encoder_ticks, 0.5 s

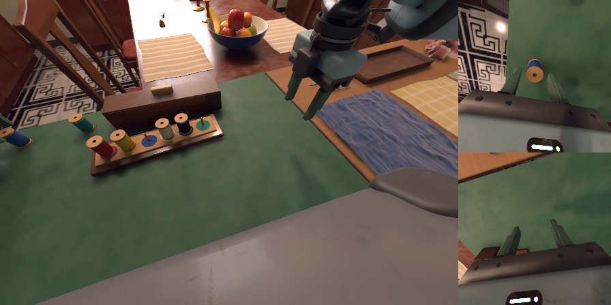R joints 150 57 -94 119 -71 96 -32, 446 -254 907, 0 1 -100, -100 -8 0, 60. L joints 139 45 -105 53 101 -91 -79, 649 465 838, 0 1 -100, -100 -9 0, 51. Torso joints 251. Base. Camera 227 -21 1137, 52 -16 -84, -30 -96 0
3754,2694,974,3402,1238,3145,1686,60,3635,2565,849,2651,3192,1016,1154,51,251,0,0,2048

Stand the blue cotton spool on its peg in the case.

3754,2694,974,3402,1238,3145,1686,60,3599,2571,857,2663,3183,1047,1156,51,251,0,0,2048
